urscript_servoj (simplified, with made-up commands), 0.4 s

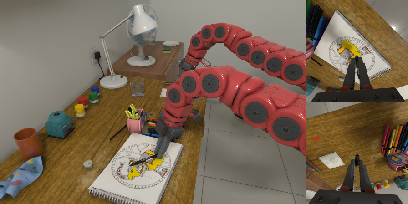R joints -27 31 32 4 11 -30 -18, 734 -362 115, 37 1 -93, 29 95 12, 12. L joints 35 31 -33 2 -8 -29 74, 726 46 75, 28 4 -96, -66 74 -16, 9. Torso joints 553. Camera 594 563 578, 24 -83 -50, -96 -27 -2
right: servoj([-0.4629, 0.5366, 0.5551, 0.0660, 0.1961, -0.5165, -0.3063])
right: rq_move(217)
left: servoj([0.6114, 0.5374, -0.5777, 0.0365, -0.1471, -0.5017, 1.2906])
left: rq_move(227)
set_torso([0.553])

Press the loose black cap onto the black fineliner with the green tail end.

right: servoj([-0.5907, 0.5366, 0.6410, 0.0759, 0.2873, -0.5065, -0.3242])
right: rq_move(255)
left: servoj([0.7247, 0.5291, -0.6386, 0.0422, -0.1351, -0.4739, 1.1379])
left: rq_move(255)
